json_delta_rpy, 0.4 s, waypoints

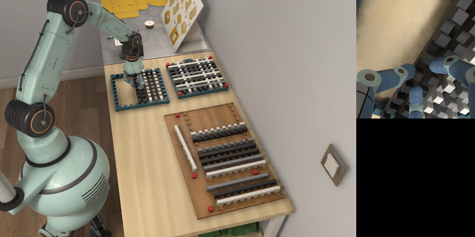R -30 -531 41, 0 1 -100, -71 -71 0, 27, tips 0 -9 145, 23 14 145, -24 14 146. Base. Camera -852 399 1073, 37 -59 -72, -85 -53 0

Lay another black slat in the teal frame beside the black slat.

{"arm": {"position": {"x": -0.1, "y": 0.1, "z": 0.2}, "grip": 0.39, "thumb": {"thumb_x": 0.0, "thumb_y": -16.2, "thumb_z": 3.3}, "index": {"index_x": 12.0, "index_y": 7.0, "index_z": -1.0}, "middle": {"middle_x": -12.0, "middle_y": 7.0, "middle_z": -1.0}}, "base": {"forward": 0.1, "left": 0.2, "turn_left": 0.0}}
